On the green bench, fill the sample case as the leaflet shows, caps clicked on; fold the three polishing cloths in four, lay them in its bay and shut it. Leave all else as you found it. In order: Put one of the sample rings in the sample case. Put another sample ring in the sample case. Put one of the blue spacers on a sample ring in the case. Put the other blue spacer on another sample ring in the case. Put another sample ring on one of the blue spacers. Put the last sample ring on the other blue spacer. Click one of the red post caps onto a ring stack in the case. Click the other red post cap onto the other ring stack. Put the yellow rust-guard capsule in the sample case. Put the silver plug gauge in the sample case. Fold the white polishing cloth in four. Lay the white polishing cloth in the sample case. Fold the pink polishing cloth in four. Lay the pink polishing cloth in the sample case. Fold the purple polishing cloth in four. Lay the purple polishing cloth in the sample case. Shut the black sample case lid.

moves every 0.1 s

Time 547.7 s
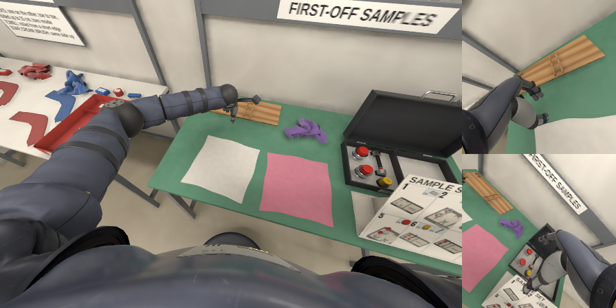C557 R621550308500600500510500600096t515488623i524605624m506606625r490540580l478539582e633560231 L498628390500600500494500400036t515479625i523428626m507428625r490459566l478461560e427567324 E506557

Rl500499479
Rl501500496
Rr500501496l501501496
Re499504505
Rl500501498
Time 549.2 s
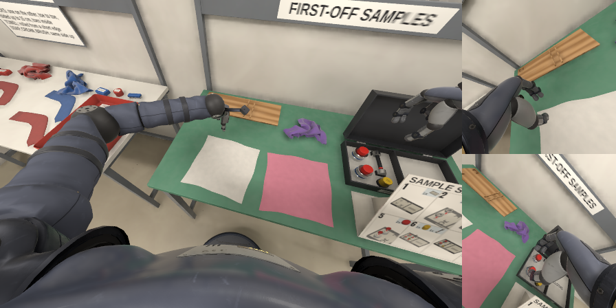C557 R604571323500600500514500599043t515517624i524574625m506577625r490540567l479539560e634558234 L487629378500600500490500401036t515479625i523428626m507428625r490459566l478461560e411567319 E506557

R475528514501502500500t500502500m500495500e501490510 L486504483500502500500
R477525512t500499500i500499500m500499500 L487503485500502500500
R473528512501502501500t500503499i500497499m500496499r500500499l500500499 L487503484500502500500
R470533512t500501500i500499500m500499500l500499500 L485505482499503500500
R467535510500502500500t500504500i500498500m500498500l500500499 L483506481499503500500
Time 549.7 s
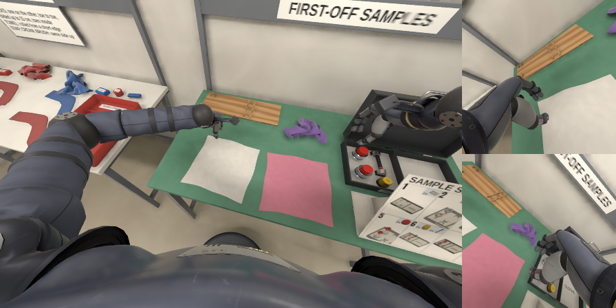C557 R590587330500600500517500598035t515521624i524571625m506572625r490540566l479539559e631566244 L479631368501600500485500401036t515479625i523428626m507428625r490459566l478461560e400568314 E506557

R465535507t501508499i499496500m500496499r500500497l500500498 L482506481500502500500e481498489
R464535505500502500500t500500501i500501500m501500500r499500500l500500501 L482507480500502500500
R465536503500502500500t500498500m500501500r500500501l500500501 L483508480500503500500
R466535502500502500500 L484508480500503500500
R465535500501502500500 L484509480499503500500
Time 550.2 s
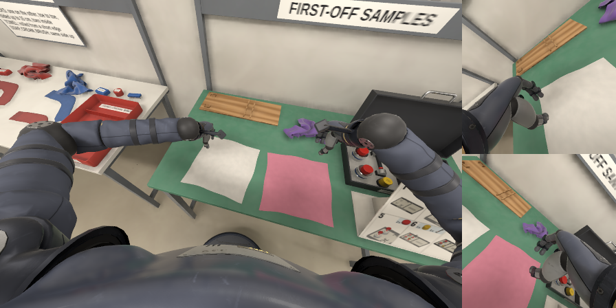C557 R571607332500600500521500598034t515522624i524572625m506571625r490540566l478539560e622585255 L470635358500600501481501402036t515479625i523428626m507428625r490459566l478461560e390568307 E506557

R464535499 L484509481499503500500
R464534498500502500500 L484510481500503500500
R464534497 L484510481500503500500
R463533496500502500500 L484511481500503500500
R463532495500502500500 L484512482500503500500e486496486
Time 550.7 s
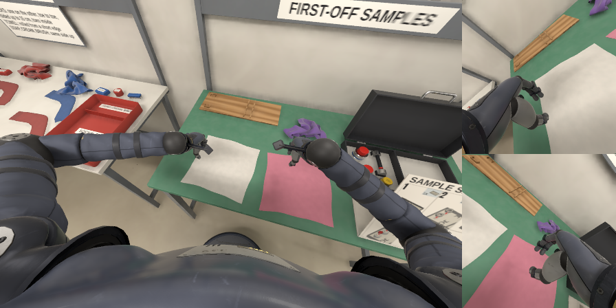C557 R551625331500600500524500597035t515522624i524572625m506572625r490540566l478539560e608600260 L461640347501600500475500403036t515479625i523428626m507428625r490459566l478461560e381569298 E506557

R462531493500502500500 L484513482e487497486
R462529490500502500500e467526499 L484512483500502500500
R460526486500502500500e466525497 L484513482499503501500
R460523481501502500500e468521496 L485513482500504501500
R461520477501502499500e470518495 L485514483500503500500
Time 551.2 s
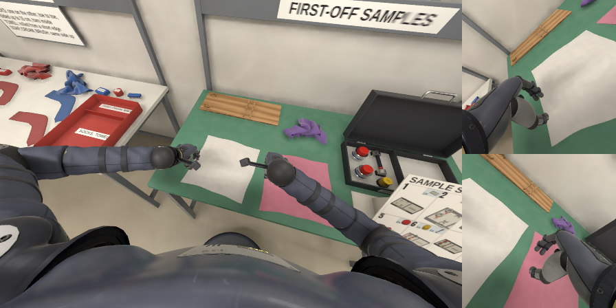C557 R530640325500600500528500596035t515522624i524572625m506572625r490540566l478539560e591613260 L453647338500600500470500405036t515479625i523428626m507428625r490459566l478461560e375568290 E506557

R462519475500502500500e470516493 L485515483500503500500
R463520474500503500500e471515491 L486515484
R465523474e472514489 L487517484500501500500
R466525475500502500500e473512488 L488519486
R471526478e478509488 L490519489
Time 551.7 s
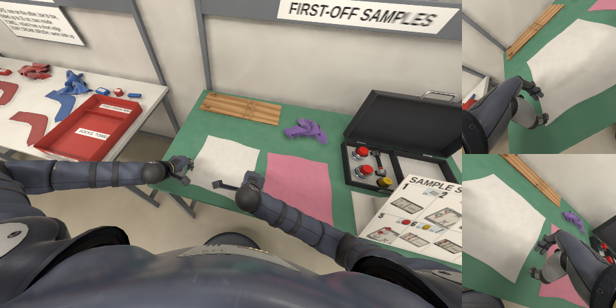C557 R511652311501600501532499595035t515522624i524572625m506572625r490540566l478539560e575621255 L446656329500600500467500406036t515479625i523428626m507428625r490459566l478461560e371569282 E506557

R478526483e484507490 L492517492
R486522489 L494513494
R491517492 L496509495
R495510496 L498505498
L499502499
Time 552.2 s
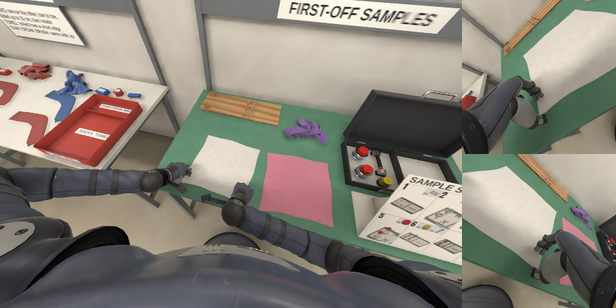C557 R503663305501600501533499594035t515522624i524572625m506572625r490540566l478539560e569624250 L442663326500600500467500406036t515479625i523428626m507428625r490459566l478461560e370570280 E506557

hold
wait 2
R500502500 L500502500
R500505500 L500505500
R500507500 L500507500
R500507500 L501507500
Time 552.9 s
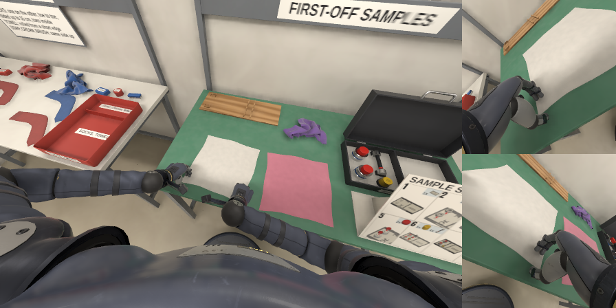C557 R503665305500600500533499594035t515522624i524572625m506572625r490540566l478539560e569624250 L442665326500600500467500406036t515479625i523428626m507428625r490459566l478461560e371571280 E506557

R501505499 L501506500
R501504499 L500505499
Li501500499
R500504500m501501501 L500503499m499500500
Lt500499499
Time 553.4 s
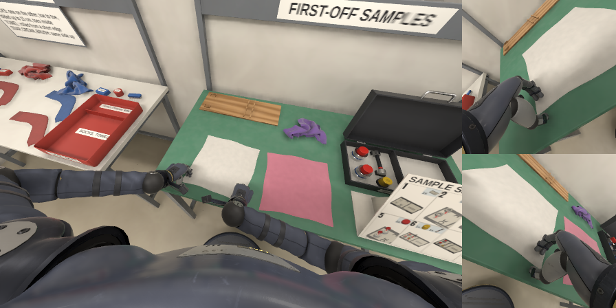C557 R503665305500600501533499594035t515522624i524572625m506571625r490540566l478539560e569624250 L443665327500600501467501406035t515479625i523428625m507428625r490459566l478461560e371572281 E506557

R500503500499500500500t499499501
Ri500500501 Lt501499500
Rm500502501 Li500499501m500499501
hold
Lt501500500
hold
L499503500499500500500t501501500m501499501
Rm500502501
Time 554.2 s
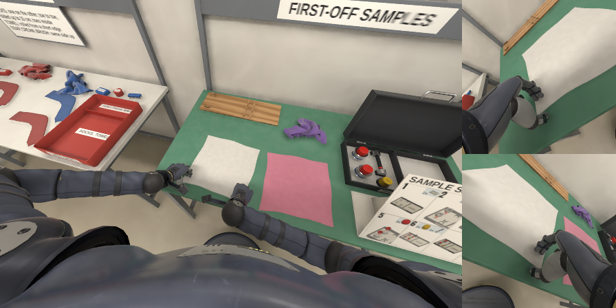C557 R503665305500600501533499594035t515522625i524572626m507572625r490540566l478539560e569624250 L443665326500600501467501406034t515478624i524429625m506428625r490459566l478461560e371572281 E506557

Rt500503500i500496500m500499501 Lt500498500i500502500m501502500
Rt500506499i500493499m500495500 Lt499496500i500505500m500505500
R501503499m500495500 Li500505500
Rt500506500i500494500m500495500 Lt500496500i500505500m500505500
R500502499i500496500m500495500 Lt500496500i500505500m500505500
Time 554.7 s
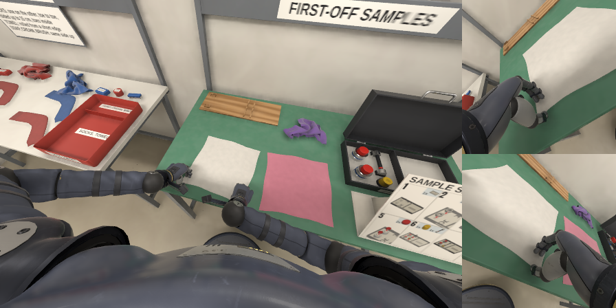C557 R503665305500600501533499594024t515527624i524565625m506566625r490540566l478539560e569624250 L443665327500600501467501406026t515475624i524433625m506434625r490459566l478461560e371572281 E506557

Rt500503500i500496500m500496500 Lt500496500i500505500
R500503500t500505500i500494500m500495500 Lt500496500i500505500m500504500
Rt500505500m500496500 Lt500496500i500505500m500504500
Rt500505500i500495500m500496500 Lt500496500i500505500m500504500
Rt500506500i500494500m500496501 Lt500496500i500505500m500504500
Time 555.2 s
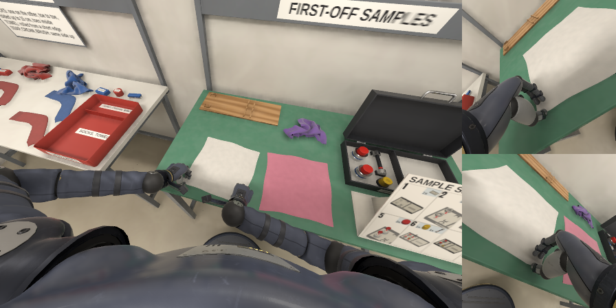C557 R503665305500600500533500594013t515531625i524558626m506560625r490540566l478539560e569624250 L443665327500600500467501406014t515470624i524440625m507440625r490459566l478461560e371572281 E506557

Rt500507499m500496500 Lt500495500i500505500m500504500
R501502501t500507499i500494500m500495500 Lt500495500i500506500m500504500
Rt500507499i500493499m500495500 L500504499t500495500i500506500m500504500
Ri500494499m500495500 Lt500494499i499507499m500505500
Rt500505500i500494499m500495500 Lt500494500i499507499m500505500
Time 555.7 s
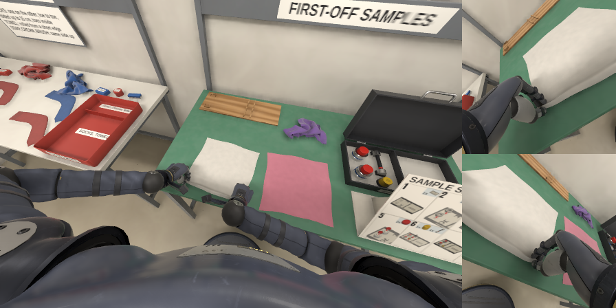C557 R503665305500600500533500594000t515537625i525551626m507553625r490540566l478539560e569624250 L443665326500600500467500406002t515464625i524448626m507446625r490459566l478461560e371572281 E506557

Rt500506500m500495500 L499503499t500494500m500505500
Rm500495500 Lt500498500m500505500
Rt500511497i497494498m499496498r500500499 Lt500497499i499502499
Rt502522491i495489496m499491495r500500497l501500498 Lt501486495i498507497m499506497l500499499
Rt503532485i494485493m498487492 Lt502475490i496512495m498509494r500500497l501500497
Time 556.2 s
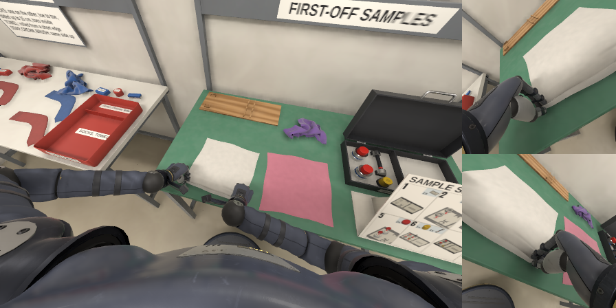C557 R503665305500600500533500594000t515539625i524549625m506549625r490540565l479539559e569624250 L443665327500600500467500406000t515464625i524449626m507450626r490459566l478461560e371572281 E506557

Rt503532485i494484493r500500497l501501497 Lt504466485i495516493m498513492
Rr500500497l501500497 Lr500500497l501499497
Rr500500497 L499504500r500500497l501499497
Rt503531485r500500497l500500498 Li497517493
Rr500500497l500500498 Lr500500497l500500498
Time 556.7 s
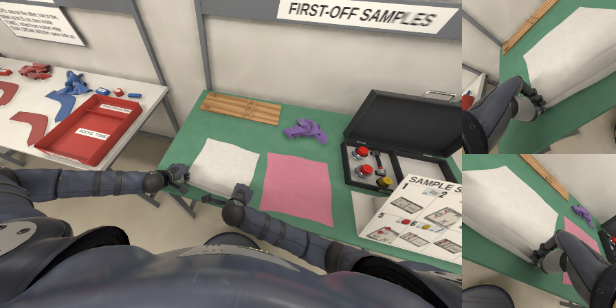C557 R503665305500600500533500594000t516540625i526548625m506546624r491540561l479539555e569624250 L443665326500600500467500406000t515462625i522449626m506450625r490460561l479460555e371572281 E506557

Rl500500498 Lr500499497l500500498
R500502500i493486494r500501497l500501498 Ll500500498
Rl500501498 Li493514494r500499497l500499498
Lt503469486l500499498
Rr499501499l500501499 Lr500499498
Rl500501499 Ll500499499
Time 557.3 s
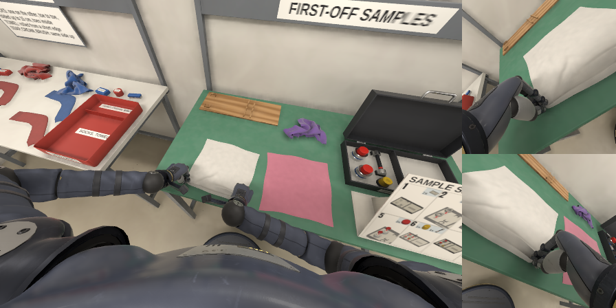C557 R503665305500600500533500594000t515541625i524548625m506546624r490541557l478541552e569624250 L443665326500600500467500406000t516461625i527452625m506453624r490458556l478459551e371572281 E506557

Rr499501499 Lr500499499
Rr500501499l500501499 L499503500r499499499
Rr500502499
R500503500
hold
L498504500
R501502500 Lt503469486m499511494
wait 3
R501498501 L499500500
R501493502499501500500 L500495501499500501500
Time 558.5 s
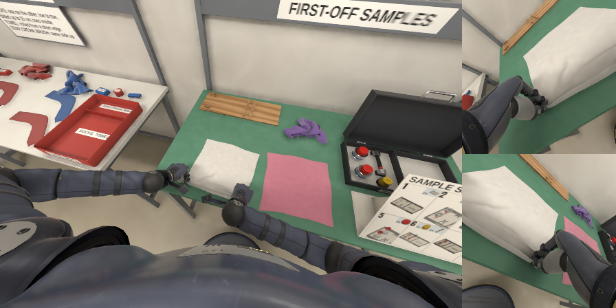C557 R503664305500600500533500594000t515541625i524548625m506546624r490543556l478542551e569624250 L443665326500600500467500406000t516460625i527451625m506453624r489457556l478458551e371572281 E506557

R502488505499501500500 L501488504
R502483506498500500500 L502483505499500501500
R503481507498500500500 L503480507498500501500
R504480508498500501500 L503479509
R505480510498500501500 L504480510498500501500
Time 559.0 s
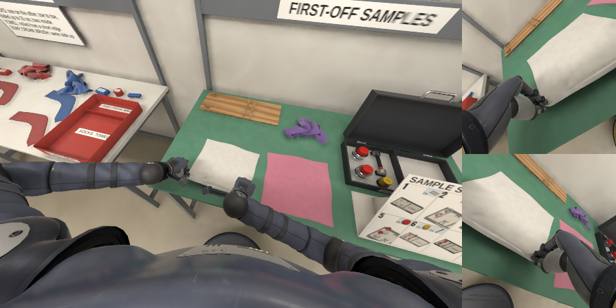C557 R504656308499600497533503594000t515543624i524548625m506544623r490543556l478542551e569623253 L444656329499600497467497406000t516460625i527451625m506453624r489457556l478458551e370568282 E506557

R505481512498500500500e500496514 L505481512498500501500
R506482514498500500500 L506481514498501501500
R507483515498500501500 L506482515498500501500
R507485516497500501500 L507485517497500501500
R507487518496500501500 L508487518496500501500e508492517
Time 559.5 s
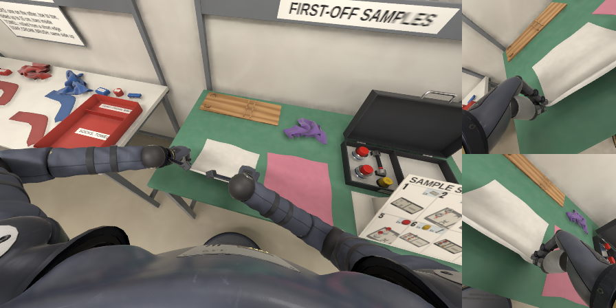C557 R507646315498600493533508594000t515543624i524548625m506544623r490543556l478542551e569621260 L447647337497600493467492406000t516460625i527451625m506453624r489457556l478458551e372564287 E506557

R508489520496500501500 L508489520496500501500
R509491520497500501500 L508490521497500501500
R509492520497500501500 L508492521497500501500
R508493520497500501500 L508493520497500502500
R508495518497501501500 L508494519497500501500
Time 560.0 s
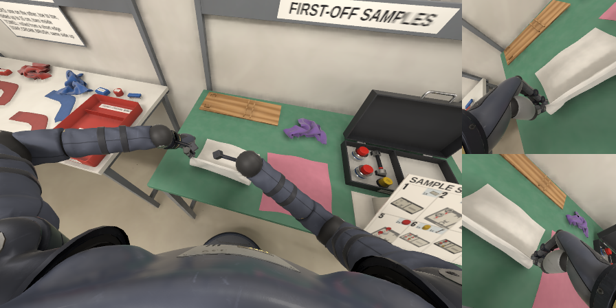C557 R511641326496599486533514593000t515543624i524548625m506544623r490543556l478542551e568619267 L451642347495599486467485407000t516460625i527451625m506453624r489457556l478458551e378562296 E506557

R507497516498500501500 L507496516498500501500
R505498512499500501500 L505498512499500501500
R504499508 L503499508
L501500504500500500500
R501500501
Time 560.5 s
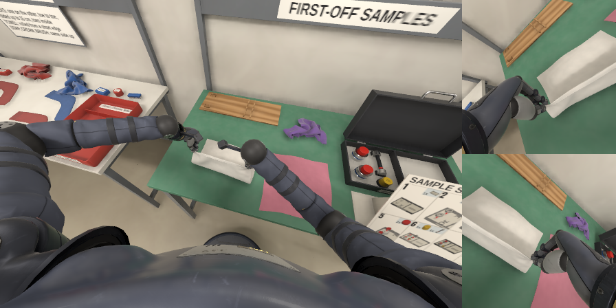C557 R514640332494599484533517593000t515543624i524548625m506544623r490543556l478542551e568617270 L453641353494599484467483407000t516460625i527451625m506453624r489457556l478458551e381562301 E506557

R500500500499500500500 L500500500
hold
R500500500500500500500
Re503498502
hold
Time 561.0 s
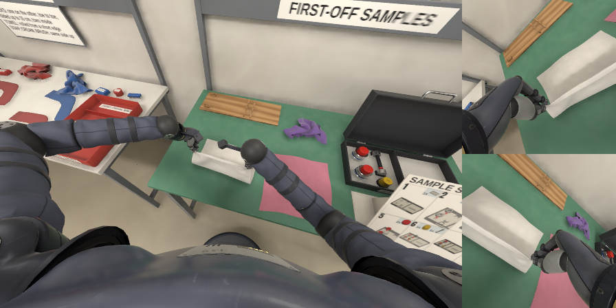C557 R514640332494598483533518593000t515543624i524548625m506544623r490543556l478542551e569617271 L454641353494599484467483407000t516460625i527451625m506453624r489457556l478458551e381562301 E506557

hold
L500500499
hold
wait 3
R502501503 L501501504499500500500
R504502508499500500500 L503502509498500500500
